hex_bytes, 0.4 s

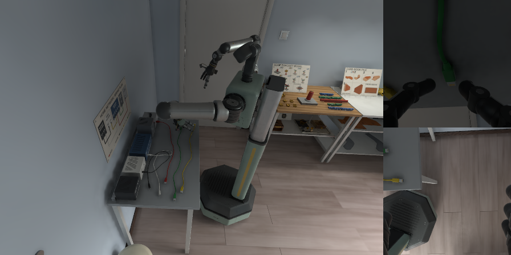R 141 707 1474, -33 95 0, -1 0 100, 126, tips 0 -75 145, 23 74 147, 0 74 147, -23 74 147. L -40 980 1224, 11 89 44, -96 -1 26, 26, tips 0 23 145, 23 -102 129, 0 -21 146, -23 -101 130. Base. Camera 1016, 3 63 78, 100 -5 0

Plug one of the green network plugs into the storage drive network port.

80080080080080080000080080080080080080080080080080080080082F8018607F78037E6F8F8007A07E080080080080087A7DA800814814800800800
